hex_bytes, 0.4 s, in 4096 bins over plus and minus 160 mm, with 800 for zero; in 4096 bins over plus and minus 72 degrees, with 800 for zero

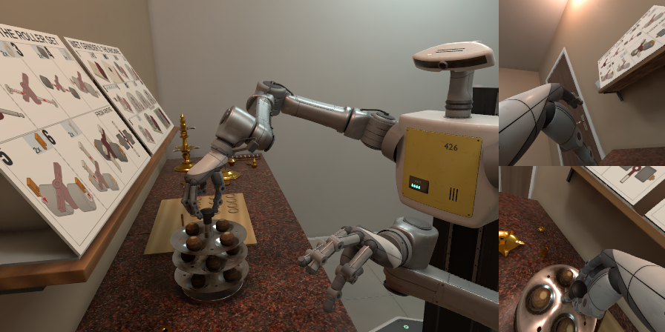R -124 345 827, 0 100 0, -86 0 -50, 29, tips 15 29 134, 26 74 136, 7 73 135, -11 44 66. L 90 321 465, -76 46 -45, 27 87 42, 104, tips 9 10 133, 25 -111 135, 7 -113 136, -11 -44 71. Base. Camera 558, -1 27 96, 100 5 0

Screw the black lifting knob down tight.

80B803803800805CDFDE57F97CF81C80681E80C7FA81981880080F7D07FB800801800800800000800800800800800800800800800800800800800800800
